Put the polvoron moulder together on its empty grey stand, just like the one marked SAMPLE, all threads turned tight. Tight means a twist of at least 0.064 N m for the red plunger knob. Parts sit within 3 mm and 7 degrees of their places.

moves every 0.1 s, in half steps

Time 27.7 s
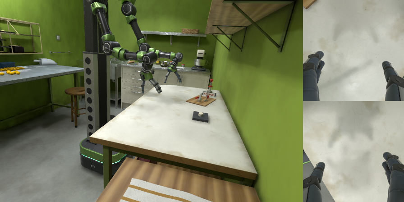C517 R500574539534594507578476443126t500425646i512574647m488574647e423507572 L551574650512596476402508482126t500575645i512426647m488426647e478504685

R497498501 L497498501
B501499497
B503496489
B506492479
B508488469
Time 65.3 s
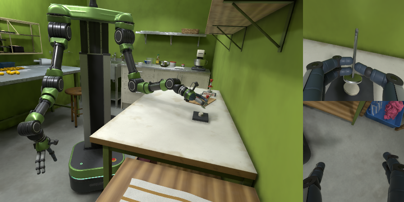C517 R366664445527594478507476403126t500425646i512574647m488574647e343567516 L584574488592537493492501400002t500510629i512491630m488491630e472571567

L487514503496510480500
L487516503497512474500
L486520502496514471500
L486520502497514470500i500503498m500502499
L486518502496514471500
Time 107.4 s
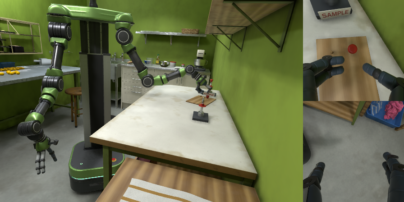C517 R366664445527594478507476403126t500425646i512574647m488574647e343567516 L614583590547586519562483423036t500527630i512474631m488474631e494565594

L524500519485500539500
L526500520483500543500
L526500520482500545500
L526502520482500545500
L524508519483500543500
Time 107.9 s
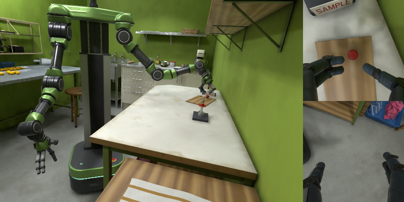C517 R366664445527594478507476403126t500425646i512574647m488574647e343567516 L619584593519598508566494425036t500527630i512474631m488474631e512549598

L519520516485500535500
L512534513488500525500
L504538509493500514500
L500534504
L497522501
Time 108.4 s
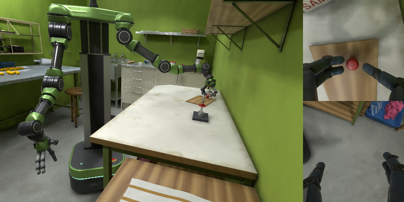C517 R366664445527594478507476403126t500425646i512574647m488574647e343567516 L622591595500600501566500425036t500527630i512474631m488474631e523534601

hold
L497502501
hold
hold
Lt500495500i500505500m500505500
hold
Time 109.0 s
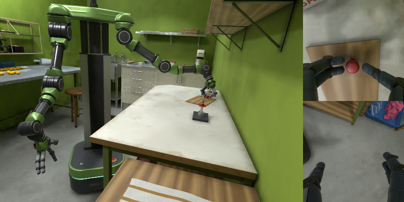C517 R366664445527594478507476403126t500425646i512574647m488574647e343567516 L622593595501600500566500425031t500524630i512476631m488476631e523535601

Lt500495500i500505500m500505500
Lt500495500i500505500m500505500
Lt500495500i500505500m500505500
Lt500495500i500505500m500505500
Lt500499500i500501500m500501500
Lt500497498i500501499m500502499
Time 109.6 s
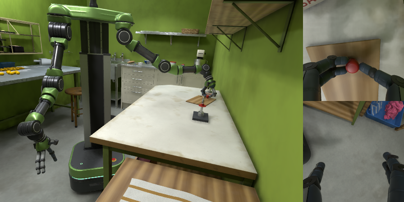C517 R366664445527594478507476403126t500425646i512574647m488574647e343567516 L622592595501600500566500425021t500519630i512481631m488481631e523535601

Lm500502498
Lt500496498i500503499m500503499
Lm500503499
hold
hold
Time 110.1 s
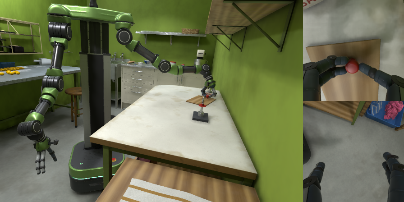C517 R366664445527594478507476403126t500425646i512574647m488574647e343567516 L622593595501600500566500425020t500519630i512482631m488481631e523535601

L497478501
L496456498
L492428485
L482410464500502500500
L472410435500504500500
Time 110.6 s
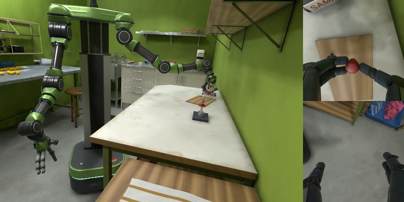C517 R366663445527594478507476403126t500425646i512574647m488574647e343567516 L620581591501600500566500425020t500519630i512482631m488481631e522536600

L461420412
L454436395502506501500
L450446386502506501500
L449452383499508502500
L448456380499506502500
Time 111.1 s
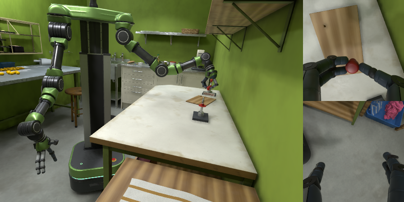C517 R366664445527594478507476403126t500425646i512574647m488574647e343567516 L611569569501600501563500422020t500519630i512482631m488481631e518542590

L448458380499506502500
L448460380499506502500
L448462380500508500500
L449466378500508500500
L447470378500508500500
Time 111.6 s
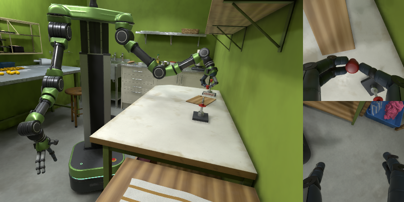C517 R366664445527594478507476403126t500425646i512574647m488574647e343567516 L600561543501600501559501419020t500519630i512482631m488481631e515544577

L447472378502506501500
L447476378499506502500
L448478376499506502500
L446482375499508502500
L446486375500508500500
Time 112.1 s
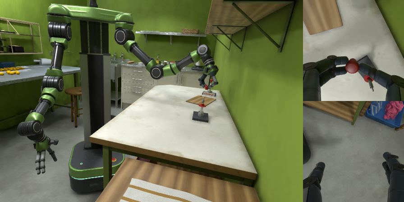C517 R366664445527594478507476403126t500425646i512574647m488574647e343567516 L590557516500600502555501416020t500519630i512482631m488481631e512542564

L445490377500508500500
L447494378500506500500
L450494386500506500500
L455496397500506500500
L464498420
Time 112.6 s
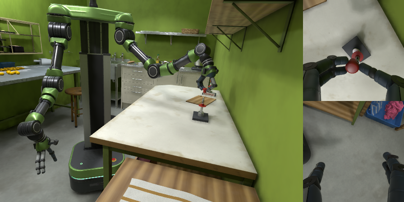C517 R366664445527594478507476403126t500425646i512574647m488574647e343567516 L579556492499600502550502414020t500519630i512482631m488481631e507539551

L471500441
L483498467498502499500
hold
hold
hold
hold
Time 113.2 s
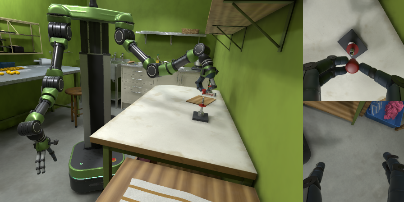C517 R366664445527594478507476403126t500425646i512574647m488574647e343567516 L577556486500600502550502413020t500519630i512482631m488481631e506538547

L498502504
L501506507
L502510510
L502512510
L501514507
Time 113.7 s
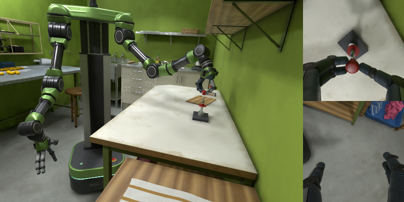C517 R366664445527594478507476403126t500425646i512574647m488574647e343567516 L578559487500600502550502413020t500519630i512482631m488481631e506539548

L501514507
L500516504
L498516504
L497516501
L497514501
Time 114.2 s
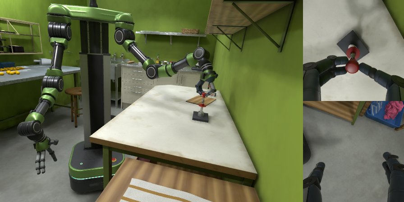C517 R366664445527594478507476403126t500425646i512574647m488574647e343567516 L578562487500600502550502413020t500519630i512482631m488481631e505540549

hold
hold
hold
hold
L496498503500542500500t500499500i500502499m500502499
L496498503498582499500t500499500i500501500m500501500
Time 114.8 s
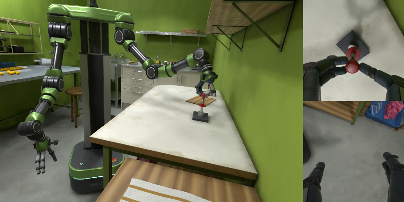C517 R366664445527594478507476403126t500425646i512574647m488574647e343567516 L578563487500600502545502411020t500519630i512482631m488481631e505540549

L496498503497614501500
L496498503497624501500t500499500
L496498503497628501500i500501500
L497498501499622502500t500500499i500499500m500499500
L496498500499590502500t500505500i500495500m500495500
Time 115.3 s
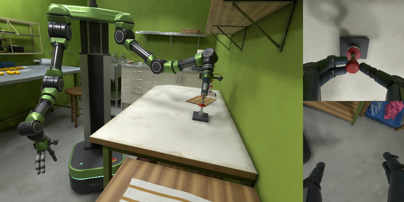C517 R366664445527594478507476403126t500425646i512574647m488574647e343567516 L578563488501600502461502408021t500519630i512481631m488481631e513529549

L496498500499546502500t500506499i500494499m500494499
L497496501497480501500i500496500m500495500
L498496504498422499500t500501500i500499500m500499500
L496496503498384499500m500501500
L496496500498370499500i500501500
